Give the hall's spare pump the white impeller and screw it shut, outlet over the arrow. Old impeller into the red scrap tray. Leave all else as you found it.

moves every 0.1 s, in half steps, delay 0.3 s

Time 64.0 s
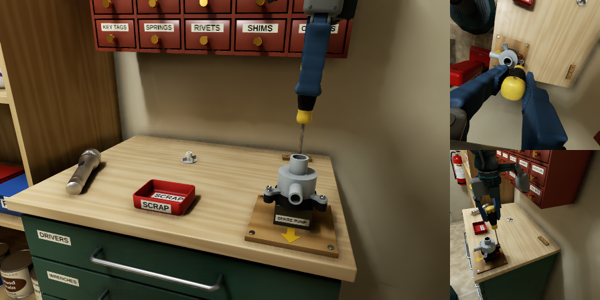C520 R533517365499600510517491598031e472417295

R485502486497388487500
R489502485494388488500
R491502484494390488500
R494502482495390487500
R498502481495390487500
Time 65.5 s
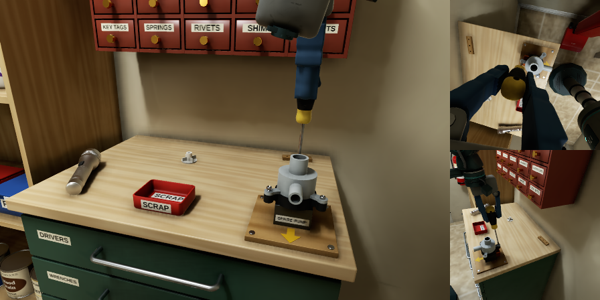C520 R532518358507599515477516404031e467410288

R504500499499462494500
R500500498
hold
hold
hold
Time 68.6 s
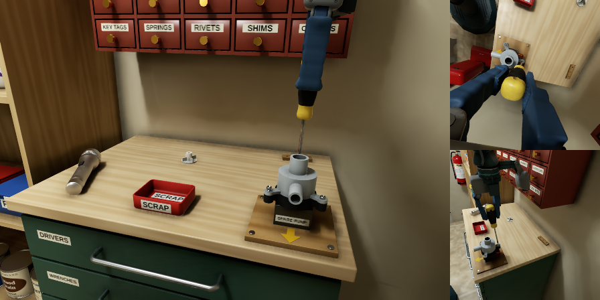C520 R534515365499600510537491593031e472416294

R503498486502592511500
R500498490500568508500
R497498493501538504500
hold
hold
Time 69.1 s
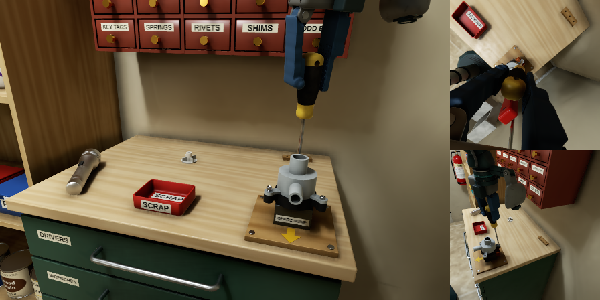C520 R537515362499599514597498522031e473415291

hold
R498496498500500500500
hold
hold
hold
R497500497
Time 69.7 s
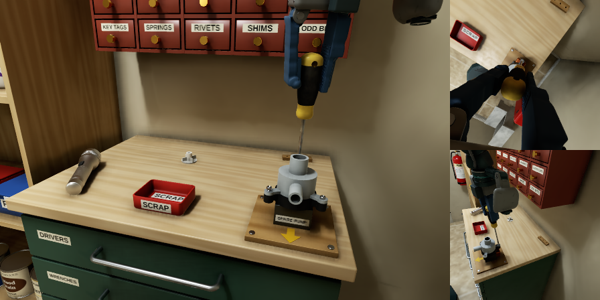C520 R537515361500599514600499505031e473414291

R498504498
R498508498
R498508500500494500500
R497502503499456494500
R494500507498414489500
R491500510497392487500
R490500510497388487500
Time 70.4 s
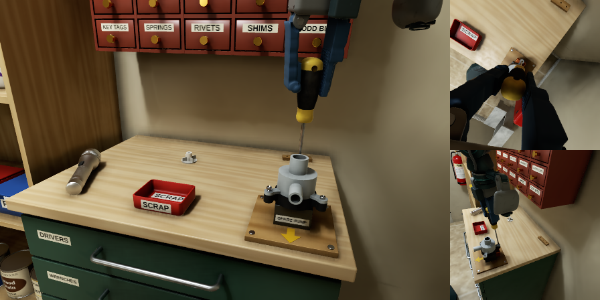C520 R537517362500599514599499510031e473415292

R486498507497388487500
R485498503497388487500
R484500500497388487500
R484500498497388487500
R484500496496388489500
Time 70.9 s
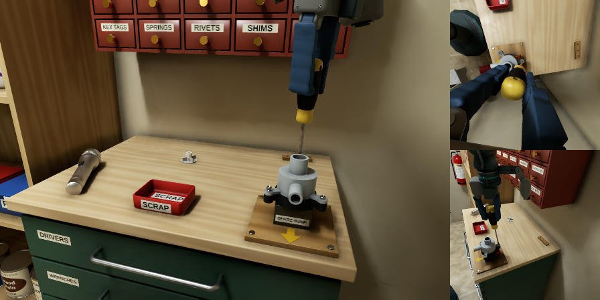C520 R535517365499599511556492583031e473417294

R485500493496390489500
R486500491495390487500
R486502489495388487500
R489502485495388487500
R491502484495390487500
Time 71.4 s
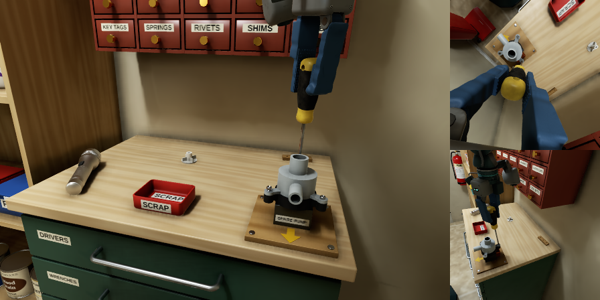C520 R531517365502600508457493590031e470415295

R494502482495390487500
R498502483495390487500
R502502482495390487500
R504502482495390487500
R506500483495390487500
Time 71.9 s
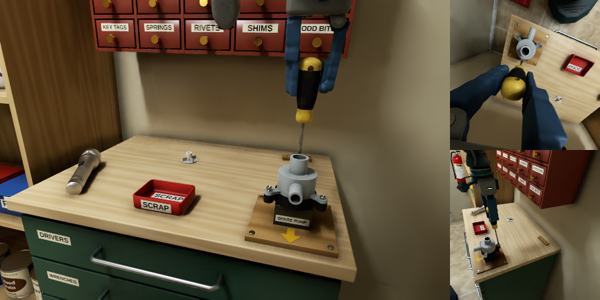C520 R529517362506599509401505511031e467412292

R507500485495388485500
R511500488495388485500
R512500491495390485500
R513500495495390485500
R513498497495394485500
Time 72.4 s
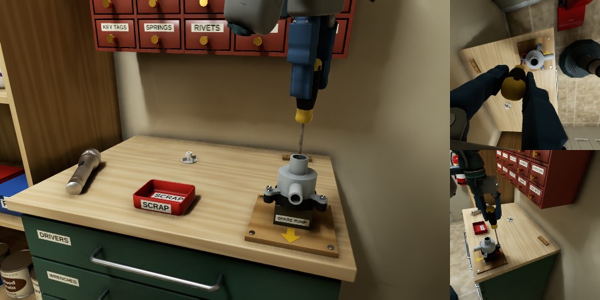C520 R530517358507599513440515421031e467410289

R510498500497410485500
R508498502498432489500
R504498501499462494500
hold
R498500498
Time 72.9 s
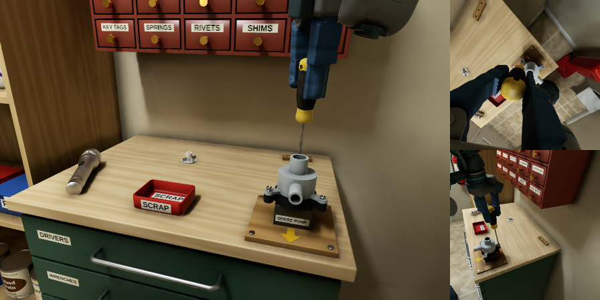C520 R534517358504599515532513406031e469411288

hold
hold
hold
R498490498
R498484498500508502500
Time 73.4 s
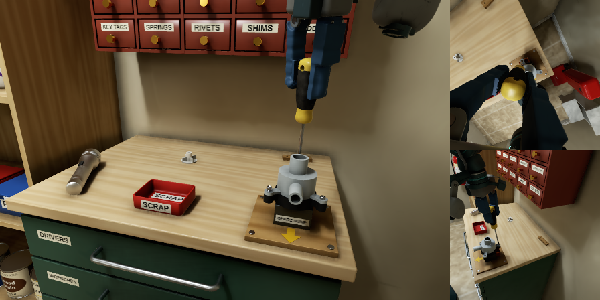C520 R534517358504599516548512413031e470411288

R493484496501546506500
R487490495504586511500
R482494496503608513500
R482496498503610513500
R485496503503610513500
R487496505503610513500
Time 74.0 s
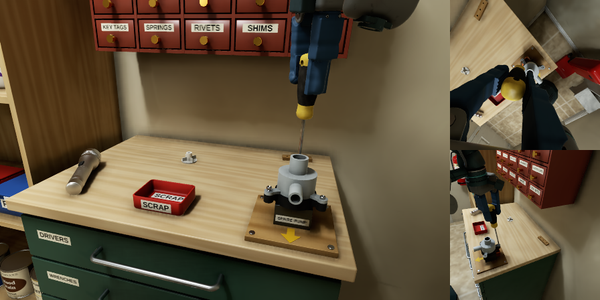C520 R533516358504599515517514403031e468410288

R486496507503610515500
R488496508505610513500
R494496509505612513500
R495494511505612513500
R497494512503610513500
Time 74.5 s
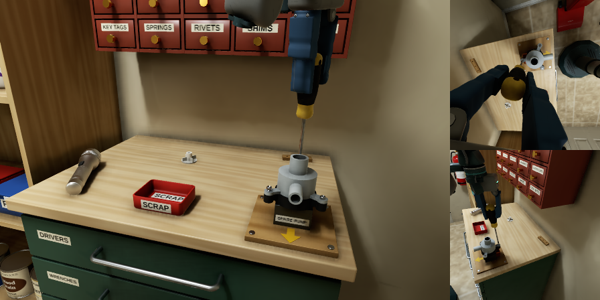C520 R530515359506599512425513435031e466409289

R499496512503610513500
R502496511505612513500
R506494510506612512500
R509494506504610511500
R511496505503610513500
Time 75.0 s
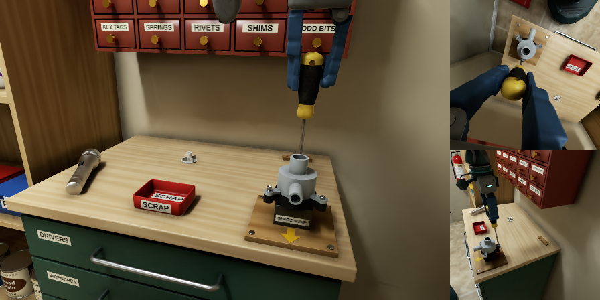C520 R529515362505600508405502530031e467412292

R512496503505612513500
R513496499506612512500
R511496496504610511500
R512496494503610513500
R510496492503610513500
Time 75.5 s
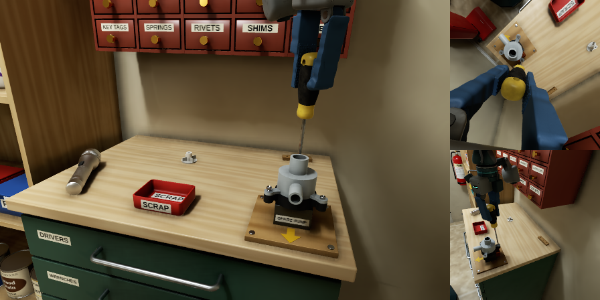C520 R532515365502600508476492597031e470415294

R511496488503612513500
R507496485504612511500
R504498484504608511500
R501498486502590511500
R500498490500568508500
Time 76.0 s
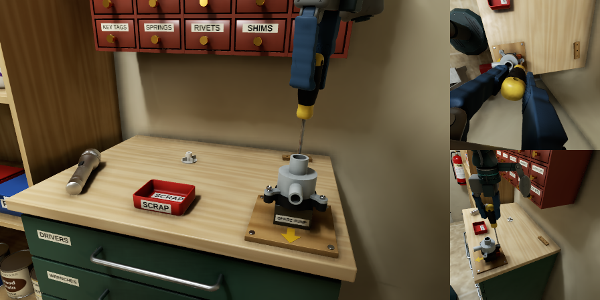C520 R536515364499599511571493570031e473416293

R499498494501538504500
hold
hold
R497496497500500500500
R498496498
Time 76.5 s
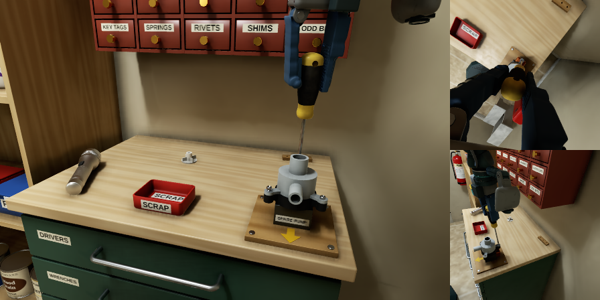C520 R537515361500599513600499506031e473415291

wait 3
R497500497
R498502498
R498506498
R498508500500494500500
R497504503499456496500
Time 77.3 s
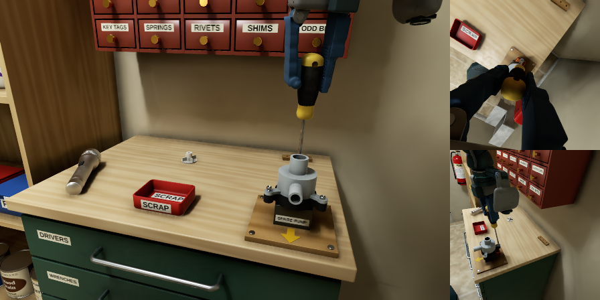C520 R537515361500599513600499505031e473415291

R494500509498414489500
R491500512497392487500
R490500510497388487500
R486498507497388487500
R485498505499388487500
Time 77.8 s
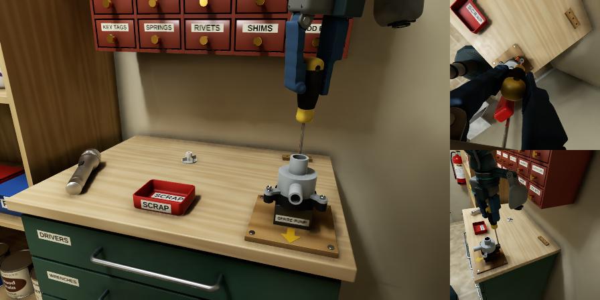C520 R536517364500599511584494554031e473417294

R483500502497388487500
R482500500497388487500
R482500496497390487500
R483500492496390489500
R484500490496388489500
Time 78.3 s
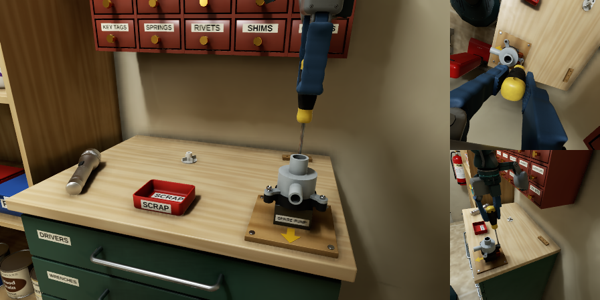C520 R533516365502600509497491600031e471416295

R486500489494388488500
R487502485495390487500
R491502484494390488500
R494502480494388488500
R498502481494388488500
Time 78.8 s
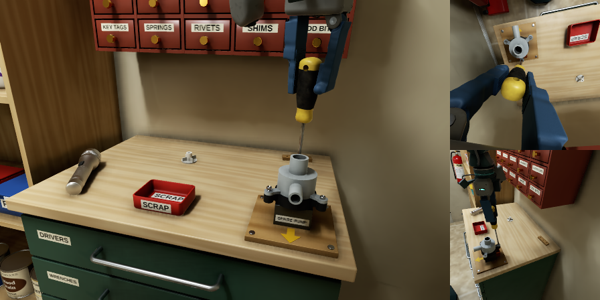C520 R530517364505599509418499558031e468413293

R500502482495390487500
R502502482495390487500
R506500485495390487500
R509500486495390487500
R511500488495390485500
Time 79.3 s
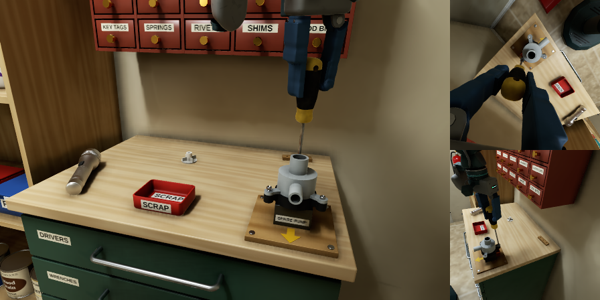C520 R529517360506599513409511461031e467410290

R512500491495390485500
R513500495496390483500
R513498497495392485500
R510498500497410487500
R508498502498432489500
